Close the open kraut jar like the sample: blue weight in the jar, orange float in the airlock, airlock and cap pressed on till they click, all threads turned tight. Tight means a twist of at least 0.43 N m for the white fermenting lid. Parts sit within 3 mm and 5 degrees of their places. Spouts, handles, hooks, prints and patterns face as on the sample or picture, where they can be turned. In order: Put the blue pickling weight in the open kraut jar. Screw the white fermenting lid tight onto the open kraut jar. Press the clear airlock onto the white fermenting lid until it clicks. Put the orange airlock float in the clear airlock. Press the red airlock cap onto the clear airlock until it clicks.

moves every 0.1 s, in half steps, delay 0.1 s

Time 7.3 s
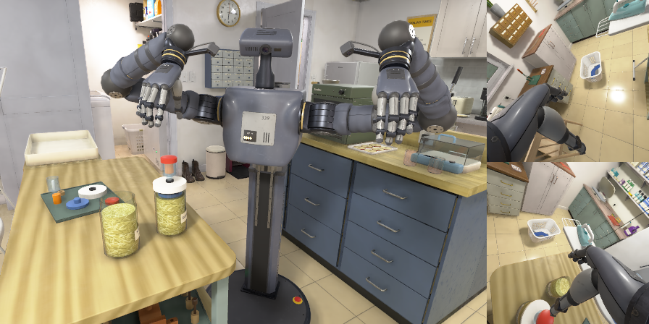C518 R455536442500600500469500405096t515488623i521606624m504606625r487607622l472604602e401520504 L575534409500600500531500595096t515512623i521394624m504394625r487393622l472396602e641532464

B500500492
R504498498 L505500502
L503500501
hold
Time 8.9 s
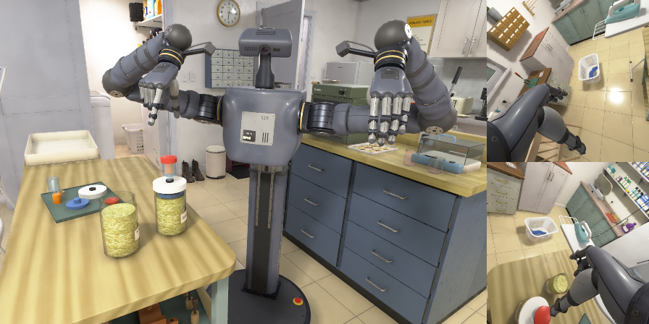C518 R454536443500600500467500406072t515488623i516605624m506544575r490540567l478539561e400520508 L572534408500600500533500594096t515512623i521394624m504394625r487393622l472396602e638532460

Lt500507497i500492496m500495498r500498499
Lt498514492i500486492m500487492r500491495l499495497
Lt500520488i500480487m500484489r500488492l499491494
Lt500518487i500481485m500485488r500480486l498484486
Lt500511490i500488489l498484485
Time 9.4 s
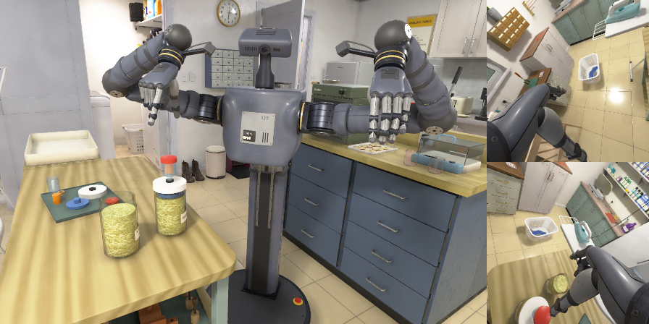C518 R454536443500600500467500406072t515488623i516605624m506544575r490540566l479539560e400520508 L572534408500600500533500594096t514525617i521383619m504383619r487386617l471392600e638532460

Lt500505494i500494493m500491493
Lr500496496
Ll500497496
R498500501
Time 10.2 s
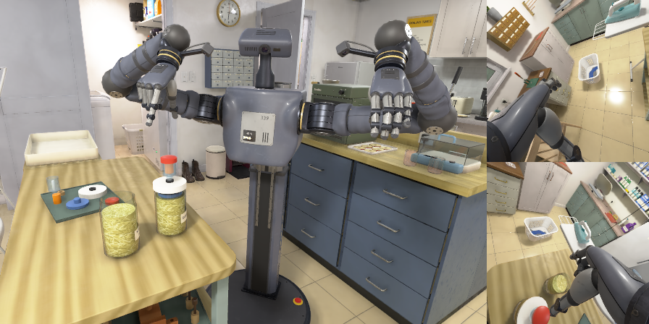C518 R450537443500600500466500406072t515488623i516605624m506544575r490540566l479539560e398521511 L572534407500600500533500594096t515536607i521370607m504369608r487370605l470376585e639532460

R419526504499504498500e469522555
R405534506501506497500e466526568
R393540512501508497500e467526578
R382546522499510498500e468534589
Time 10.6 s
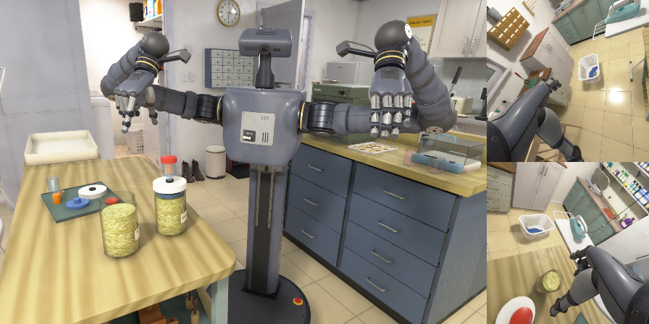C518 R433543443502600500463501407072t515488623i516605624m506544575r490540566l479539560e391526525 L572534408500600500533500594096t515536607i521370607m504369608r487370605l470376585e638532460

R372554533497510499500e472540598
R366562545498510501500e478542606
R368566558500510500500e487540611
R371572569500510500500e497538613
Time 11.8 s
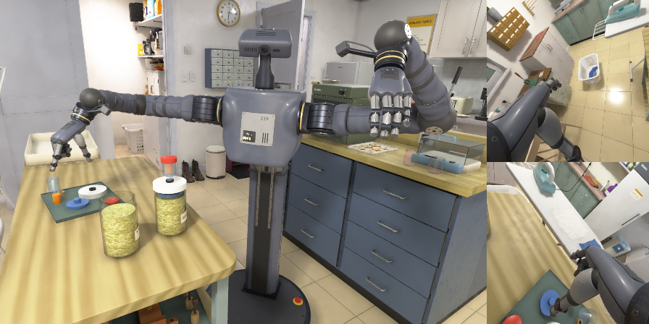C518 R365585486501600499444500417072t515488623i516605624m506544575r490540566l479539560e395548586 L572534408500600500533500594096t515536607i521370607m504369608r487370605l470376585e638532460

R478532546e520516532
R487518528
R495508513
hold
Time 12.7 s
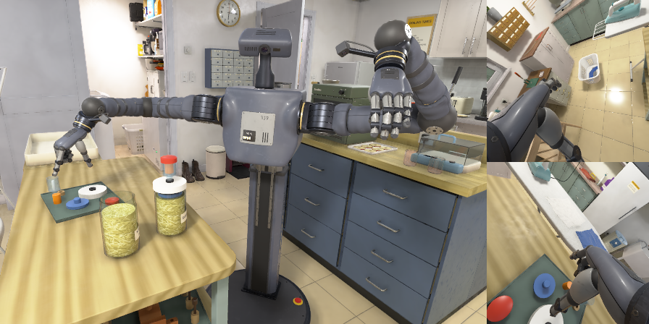C518 R361591495500600500442500418071t515488623i516605624m506544575r490540566l479539560e398551592 L572534408500600500533500594096t515536607i521371607m504369608r487370605l470376585e639532460

R500504500t500515501i500484501 L457524503507502514500i500512509m500512509r500512509
R500506500t500513500i500486500 L433536504510502522500t500492505i500506504m500506504r500506504
R500508500500502500500t500513500i500487500 L411548505514504529500t500497502i500502501m500501500r500503502
R500512500t500507500i500494500m500500499l500500499 L396556506516506532500t500491504i500508503m500504501
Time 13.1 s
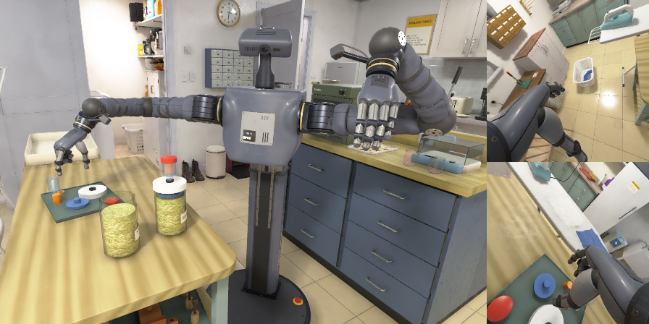C518 R361592495500600500442500418047t515504624i516588625m506544575r490540566l479539560e398551592 L563538408491599505534499594096t515524616i521383617m504382618r487382615l472386595e637534458

R500514500t501522498i501479498m500500497r500500498l500500498 L389560509517506536500t500503498i500501501m500501501
R500516500t500505500i500495500m500500499r501500500l500500499 L388562508517506536500t500502499e480520477
R500518500t501520497i501481497m500500498r500500498l500500499 L388562508518506538500t500497501i500499500m500501500
R500520500t499492501i499510501m500500502r500500501l500500501 L386562509518506538500t501479506i500510503m500506501
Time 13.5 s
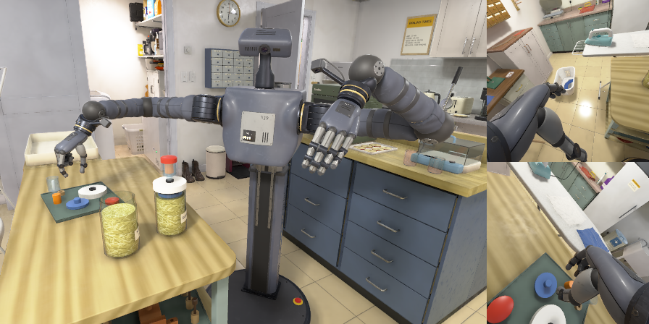C518 R361595495500600500441500419023t516520624i516572625m506544573r490540565l479539559e399550592 L536552410465591519540496592096t515523617i521385618m504383619r487383616l472386595e632539452

R500522500 L386564509518504538500t500498501i500501501m500501501
R500524500 L385564507517504536500t500506497i500496498m500498500
R500526500 L385564507517504536500i500493498
R500526500 L385564507517506536500e445550465
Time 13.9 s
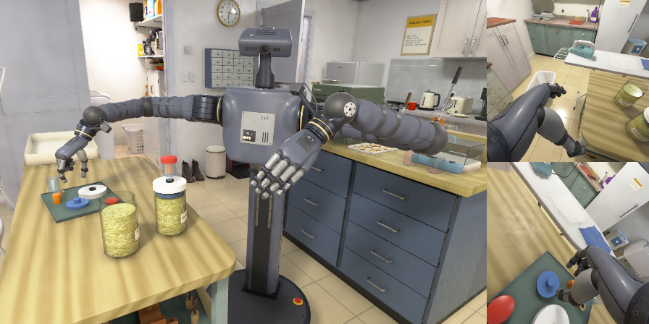C518 R361600495500600500441500419033t515514625i515580625m506544574r490540566l478539560e399550592 L511565413443576533544495589096t515518619i521386619m504385620r487383616l472386595e622549444

R500524500 L386566509518506538500
R500522500 L385566507518504538500t500501500
R500520500 L385566507517504536500
R500518500 L384566508517504536500
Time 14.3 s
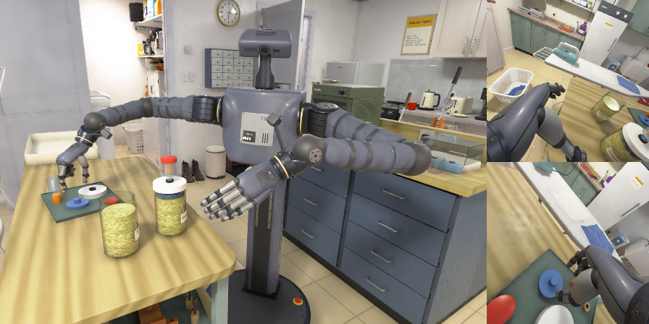C518 R361605495500600500441500419034t515513625i515580625m506544574r490540566l478539560e398550592 L486578415428553545550495587096t515522617i521384619m504384619r487383616l472386595e608563438

R500516500 L384566508517504536500
R500514500 L384566508517504536500
R500512500 L390564507515502535500
R500510500 L400558504513502531500
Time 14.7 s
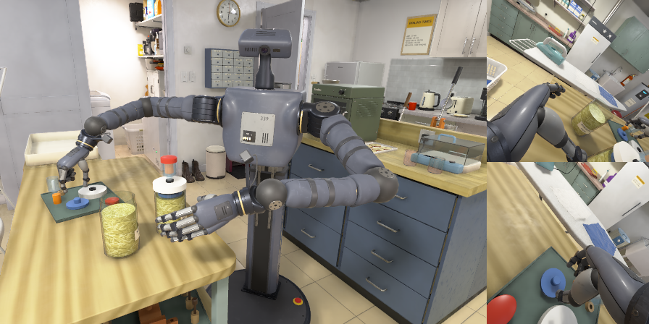C518 R361608495500600500441500419034t515513625i515580625m506544574r490540566l478539560e398550591 L461590417420526553554497584096t515522618i521384619m504384619r487383616l472386595e586585440

R500506500 L424546504511502523500
R501504502 L448532503508500516500
L472518502504500509500
hold
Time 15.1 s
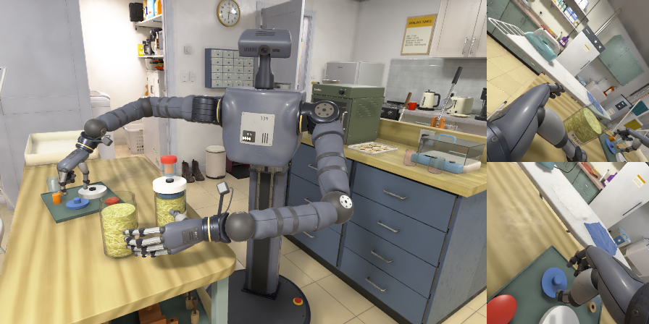C518 R361610495500600500441500419034t515513625i515580625m506544574r490540566l478539560e398550591 L447598418418510556556500583096t515522618i521384619m504384619r487383616l472386595e571599448

hold
Rt500503500i500499500
R500504500t500507500i500495500 L500500500
R500510500
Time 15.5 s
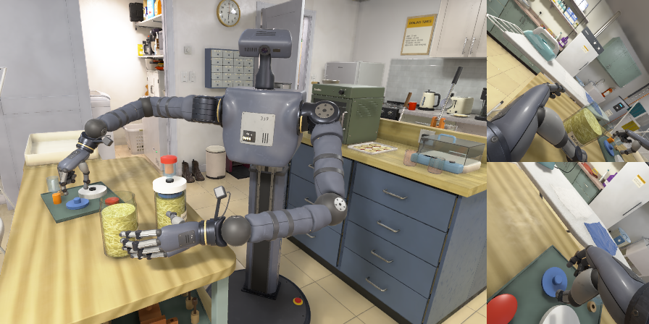C518 R361610495500600500441500419032t515514625i515580625m506544574r490540566l478539560e398550591 L446598418417509556556500583096t515522618i521384619m504384619r487383616l472386595e569600450

R500518500t500505500i500495500
R502524499t500505500i500495500
R502528499i500495500
R500526500t500505500i500495500
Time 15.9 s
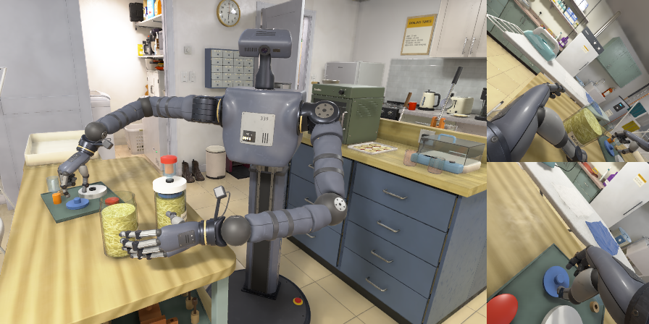C518 R361613495500600500441500419024t515521625i515574626m506544574r490540566l478539560e398550591 L446599418417509556556500583096t515522618i521384619m504384619r487383616l472386595e569600450

R500522500t500505500i500495500
R500514500t500505500i500495500
R500506500t500505500i500494500
Rt500505500i500494500
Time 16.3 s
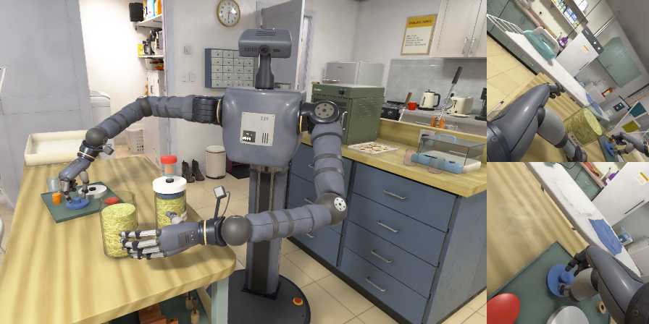C518 R361618495500600500441500419014t515527625i515568626m506544574r490540566l478539560e397549590 L446598418417509556556500583096t515522618i521384619m504384619r487383616l472386595e569600450

Rt500505500i500494500
Rt500506500i500494500
Rt500505498i500495498
Rt501511496i502489496m500500497r500501498l501500498
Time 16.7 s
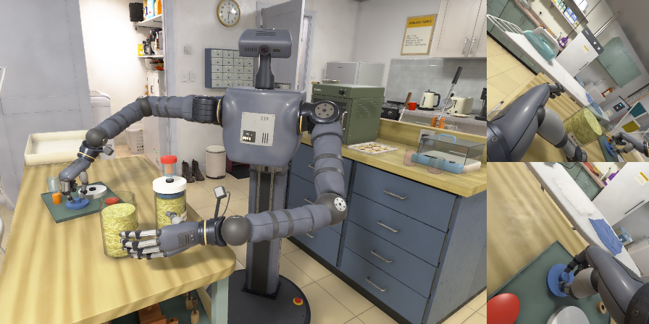C518 R361618495500600500441500419009t515530625i515564626m506544574r490540566l478539560e397549590 L446598418417509556556500583096t515522618i521384619m504384619r487383616l472386595e569600450

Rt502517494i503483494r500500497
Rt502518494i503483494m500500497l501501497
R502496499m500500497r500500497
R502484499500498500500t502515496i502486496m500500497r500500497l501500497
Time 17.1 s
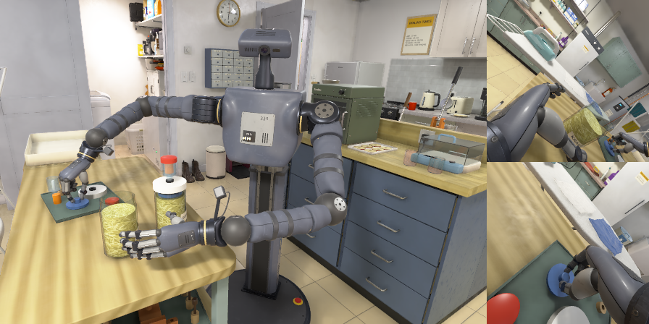C518 R361618495500600500441500419007t515531624i516562625m506544571r490540563l479539557e397549590 L446599418417509556556500583096t515522618i521384619m504384619r487383616l472386595e569600450

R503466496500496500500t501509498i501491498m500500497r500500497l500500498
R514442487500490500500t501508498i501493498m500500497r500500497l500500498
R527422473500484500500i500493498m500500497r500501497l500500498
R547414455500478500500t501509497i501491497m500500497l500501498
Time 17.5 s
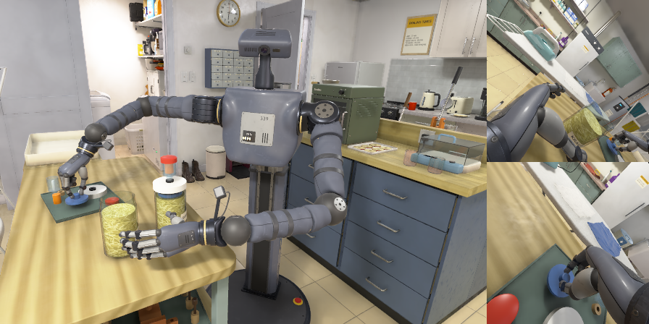C518 R362612494500600500444500417007t515531624i516562626m506544568r490540560l479540555e397549590 L446599418417509556556500583096t515522618i521384619m504384619r487383616l472386595e569600450

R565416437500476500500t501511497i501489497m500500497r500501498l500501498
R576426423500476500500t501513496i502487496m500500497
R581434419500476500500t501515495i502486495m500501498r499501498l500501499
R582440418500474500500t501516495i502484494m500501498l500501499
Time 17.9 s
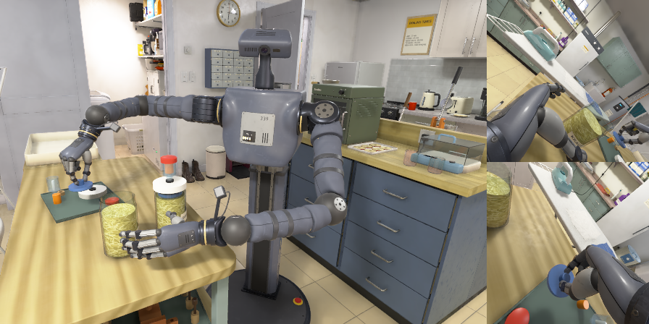C518 R374595482500600500459500409007t515531624i516562625m506544564r490541557l479541552e394548584 L446598418417509556556500583096t515522618i521384619m504384619r487383616l472386595e569600450

R582440418500474500500t502517495r499501499
R584442417500474500500r500502499e476472414
R584442417499476498500e480464409
R584444417499476498500e486460407 Le502498499
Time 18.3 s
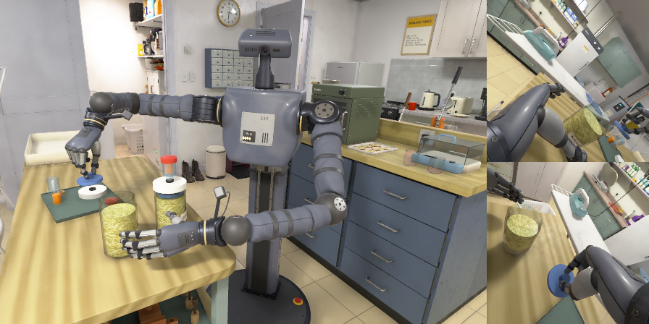C518 R392582464500600500477500403007t515532624i515562625m506545563r490542556l478542551e388543567 L446598418417509556556500583096t515522618i521384619m504384619r487383616l472386595e569600450

R584446417500474500500
R585454414500474500500
R585470414500476500500
R575506426500478500500
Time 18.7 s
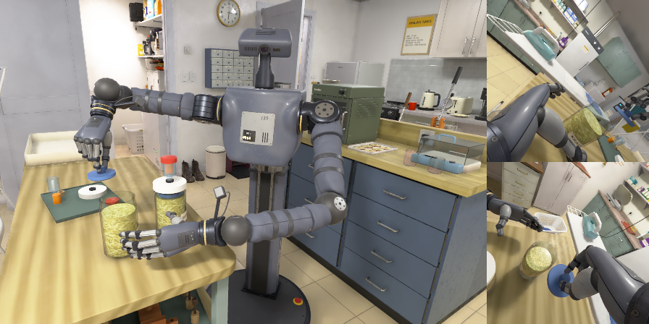C518 R412571444500600501497501400007t515532624i515562625m506545562r490543556l478542551e387533541 L446598418417509556556500583096t515522618i521384619m504384619r487383616l472386595e569600450

R557532443497482499500e510492437
R532544469499486498500
R511536490497490499500
R501520502
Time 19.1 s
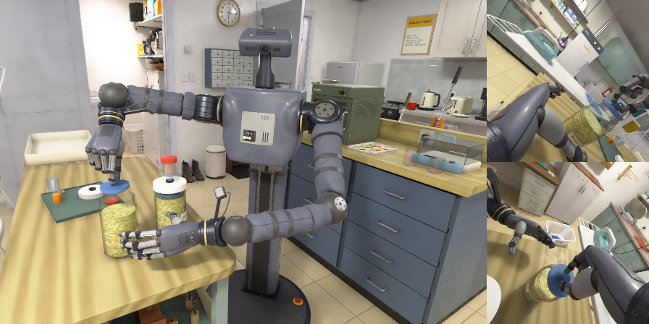C518 R423577434500600501510501401007t515532624i515562625m506545562r490543556l478542551e388533532 L446599418417509556556500583096t515522618i521384619m504384619r487383616l472386595e569600450

R499506503
hold
hold
R503500501498500505500
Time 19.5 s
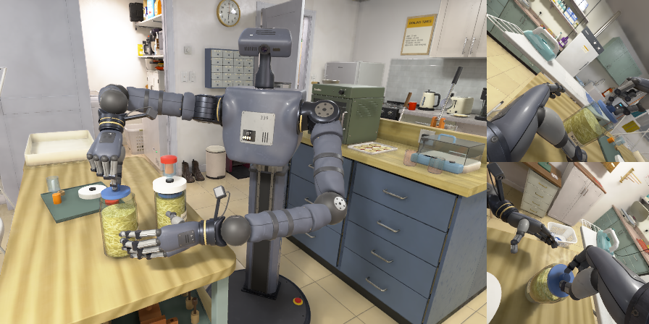C518 R423578434501600500511500401007t515532624i515562625m506545562r490543556l478542551e388534532 L446598418417509556556500583096t515522618i521384619m504384619r487383616l472386595e569600450

R506504504498500510500
R506512504
R504518500
R502526499
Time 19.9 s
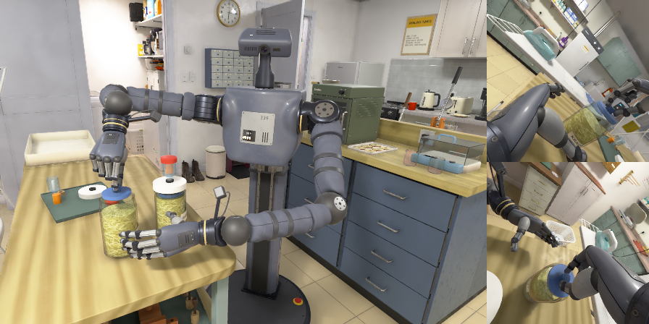C518 R423580434496600499511499401007t515532624i515562625m506545562r490543556l478542551e388534532 L446598418417509556556500583096t515522618i521384619m504384619r487383616l472386595e569600450

R500530500
R498532501 L500500500
R501528502
R501524502
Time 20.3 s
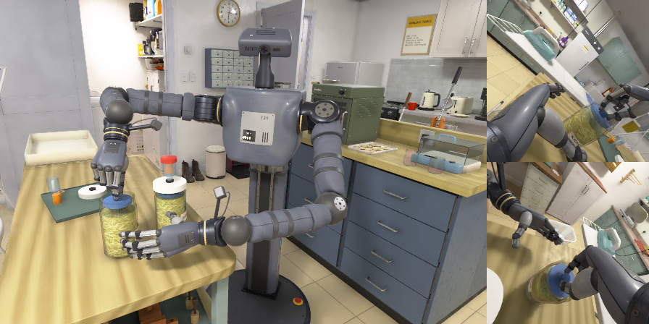C518 R423587434496600499511499401007t515532624i515562625m506545562r490543556l478542551e388537531 L446599418417509556556500583096t515522618i521384619m504384619r487383616l472386595e569600450

R500516500
hold
hold
hold
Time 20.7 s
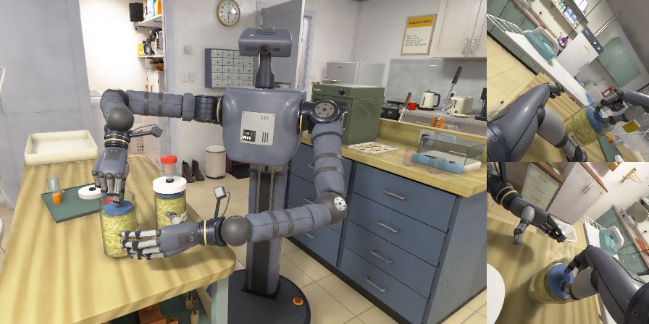C518 R423590434496600499511499401007t515532624i515562625m506545562r490543556l478542551e388538531 L446599418417509556556500583096t515522618i521384619m504384619r487383616l472386595e569600450

hold
Rt501512496i502488496
Rt500504499i500496499
Rt500499500i500501500
Rt500498500i500502500
Rt500497500i500503500
hold
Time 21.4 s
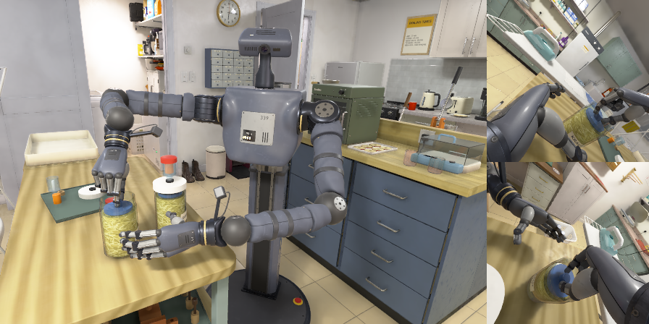C518 R423590434496600499511499401010t515530624i515564625m506545562r490543556l478542551e388538531 L446599418417509556556500583096t515522618i521384619m504384619r487383616l472386595e569600450

Rt500498500m500500501
Rm500499505r500499502l500500503
Ri500501500m500499506r500498506l500499504
R500486500m500499508r500498504l501497504
R501466502m500500504r500498506l501498505
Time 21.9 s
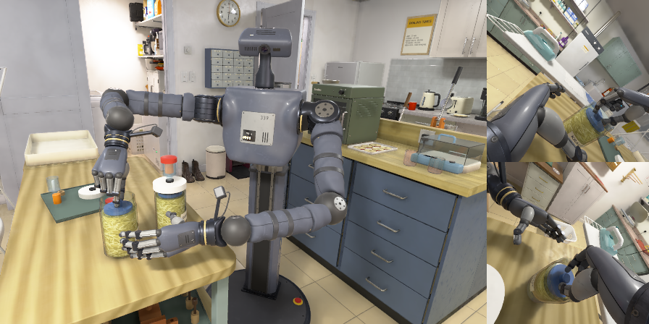C518 R423589434496600499511499401013t515527624i515567625m506544568r490541560l478540555e388537531 L446599418417509556556500583096t515522618i521384619m504384619r487383616l472386595e569600450

R496438506m500501504r500499505l500500503
R487422520500502500500m500500502l500500503e500472522
R462442554500504500500m500500502
R439476590500504500500m500500502r500500501
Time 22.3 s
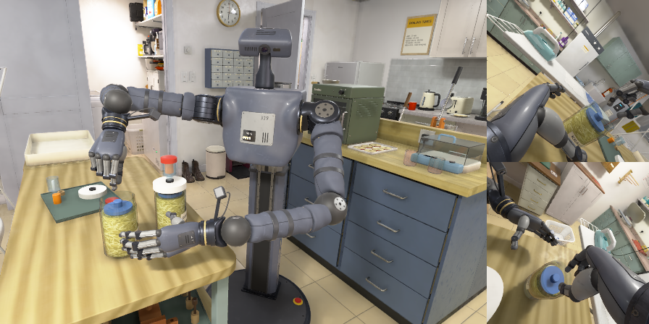C518 R421576437496600498510499401013t515527624i515567625m507544572r490540565l478540558e388534534 L446599418417509556556500583096t515522618i521384619m504384619r487383616l472386595e569600450

R427510607501504497500r500500501l501500501
R426530609501504497500
R426540605502506499500
R430540603
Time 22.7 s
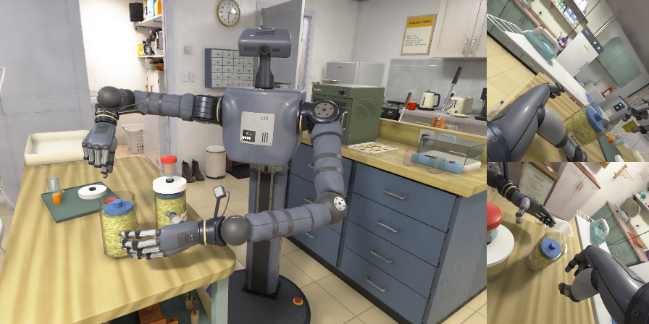C518 R404580462497600499506499400013t515527624i515567625m507544574r490540566l479539560e387542564 L446599418418509556556500583096t515522618i521384619m504384619r487383616l472386595e569600450

R430540603502504499500
R428540604501506497500
R426540605e546534595
R426540605502504499500e549534587
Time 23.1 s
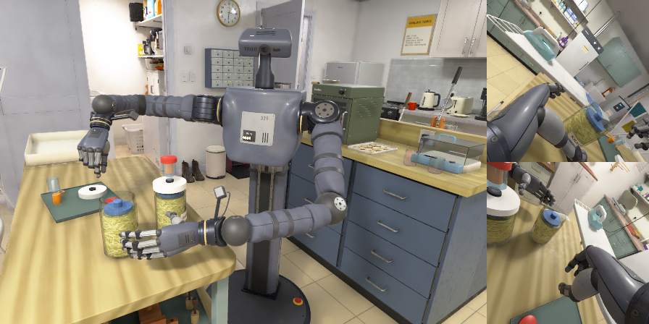C518 R391588481498600499503499400013t515527624i515567625m507544574r490540566l479539560e393547582 L446599418417509556556500583096t515522618i521384619m504384619r487383616l472386595e569600450

R428538604502504499500e548530572
R428540604502506499500
R429542601
R432550598502504499500
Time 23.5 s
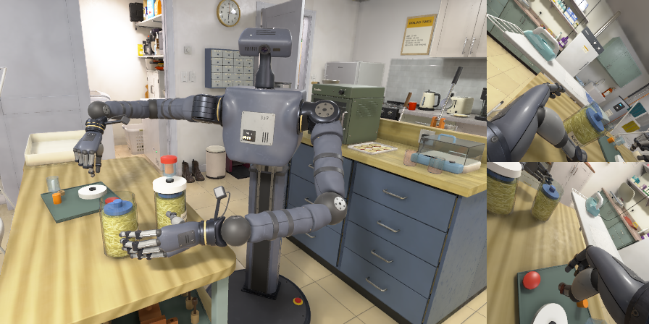C518 R375596503499600499499499400013t515527624i515567625m507544574r490540566l479539560e403554598 L446599418417509556556500583096t515522618i521384619m504384619r487383616l472386595e569600450

R443558583502504499500e529520528
R455564564502504499500
R475556536
R490540516500502500500
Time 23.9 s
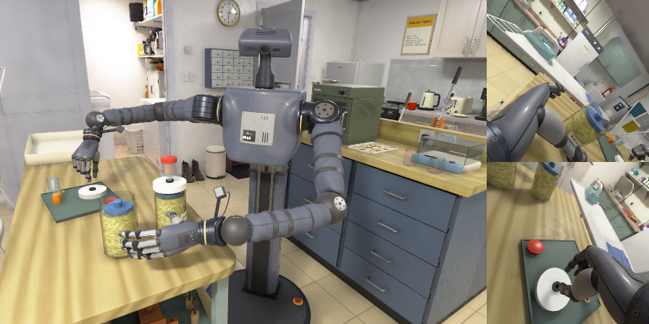C518 R364609519500600500497500400013t515527624i515567625m507544574r490540566l479539560e410557605 L446599418417509556556500583096t515522618i521384619m504384619r487383616l472386595e569600450

R497520504
R500506500
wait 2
Rt500497500i500503500m500500501
Rt500483502i499520500m499504513r500499505l500499501
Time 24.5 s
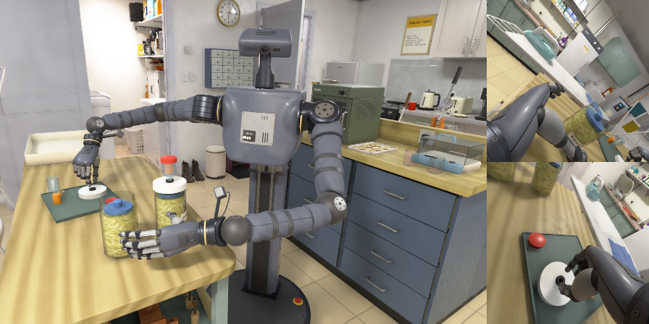C518 R363613520500600500496500400013t515527624i515567625m507544574r490540566l479539560e411558606 L446599418417509556556500583096t515522618i521384619m504384619r487383616l472386595e569600450

Rt497462499i501542494m497524534r498509529l500499515
Rt500446487i503552485m495564538r496544548l497519540
Rt499456483i503542482m498578521r496579537l492562539
Rt500472483i505524486m500559502r498581510l488583510
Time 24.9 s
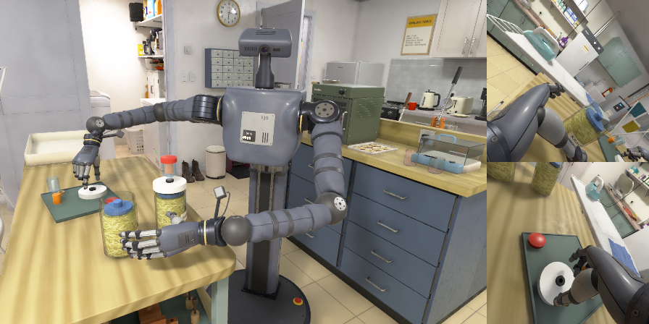C518 R363613520500600500496500400079t513492624i516606621m504566608r488548596l479538577e410558606 L446599418417509556556500583096t515522618i521384619m504384619r487383616l472386595e569600450

Rt499488490m502527494r502551491l492564489
Rm501511495l499529483
Rr501506496l502508492
R500502500t502506505i501492507m500494506r500491508l504491508
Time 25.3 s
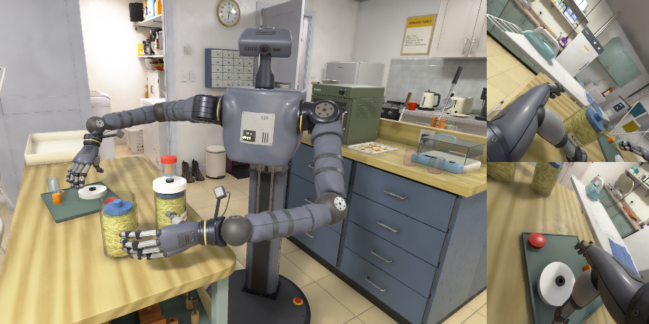C518 R363613520500600500496500400096t513464607i521629607m504628609r488629606l469621588e410558606 L446599418417509556556500583096t515522618i521384619m504384619r487383616l472386595e569600450

R500508500t502512509i500488510m500489509r500488509l502489510
R500516500i500488509m500489509r500487510l501488510
R500524500t501510506i500488508m500489508r500487508
R500528500t500506504i500489507m500490507r500495503l500498501
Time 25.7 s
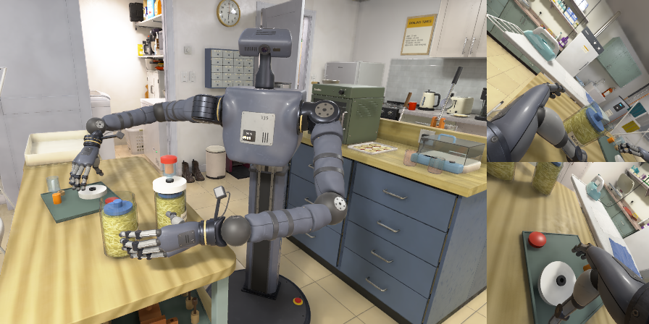C518 R363615520500600500496500400096t515474615i521618617m504618618r488617616l472607601e410558605 L446599418417509556556500583096t515522618i521384619m504384619r487383616l472386595e569600450

R500530500i500496503m500495503r500495503
R500526500t500503502i500496503m500496502r500497502
R501518502t500504502i500498501m500498501l499503498
R501510502i500496502
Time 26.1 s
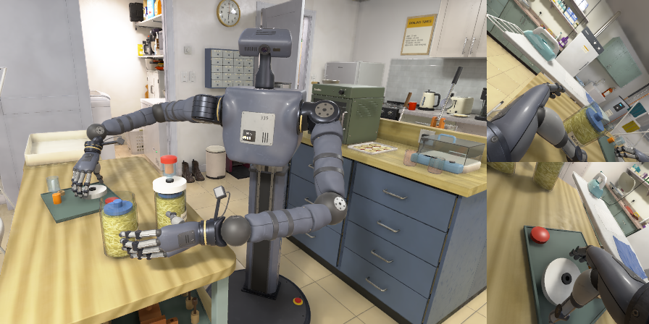C518 R363621520500600500496500400096t515481619i521611622m504610623r488610620l473603603e410558605 L446599418417509556556500583096t515522618i521384619m504384619r487383616l472386595e569600450

Rt500513503i500489503m500494501
Rt500503501i500498500m500499500
Rt500513504i500494502m500497501
Rt500496500i500506498m500503500
